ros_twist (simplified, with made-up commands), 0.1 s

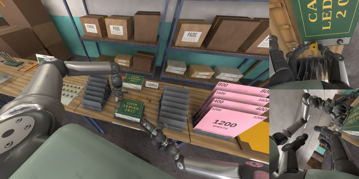R 344 70 191, 14 90 41, 42 32 -85, 32, tips 0 -27 146, 23 9 146, 0 23 147, -23 23 147. L 487 331 114, 0 0 -100, -100 1 0, 18, tips 0 18 144, 23 -98 133, 0 -17 145, -23 -97 134. Base. Camera 127 34 750, 60 27 -75, 41 -91 0

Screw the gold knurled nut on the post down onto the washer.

right_twist: {linear: {x: 0.000, y: 0.000, z: 0.000}, angular: {x: 0.00, y: 0.00, z: 0.00}}
right_gripper: {position: 0.032}
right_thumb: {thumb_x: 0.000, thumb_y: 0.000, thumb_z: 0.000}
right_index: {index_x: 0.000, index_y: 0.000, index_z: 0.000}
right_middle: {middle_x: 0.000, middle_y: 0.000, middle_z: 0.000}
right_ring: {ring_x: 0.000, ring_y: 0.000, ring_z: 0.000}
left_twist: {linear: {x: 0.003, y: -0.009, z: -0.001}, angular: {x: 0.00, y: 0.01, z: -1.95}}
left_gripper: {position: 0.003}
left_thumb: {thumb_x: 0.000, thumb_y: 0.000, thumb_z: 0.000}
left_index: {index_x: 0.000, index_y: 0.018, index_z: 0.016}
left_middle: {middle_x: 0.000, middle_y: 0.000, middle_z: 0.000}
left_ring: {ring_x: 0.000, ring_y: 0.015, ring_z: 0.013}
cmd_vel: {linear: {x: 0.000, y: 0.000}, angular: {z: 0.00}}
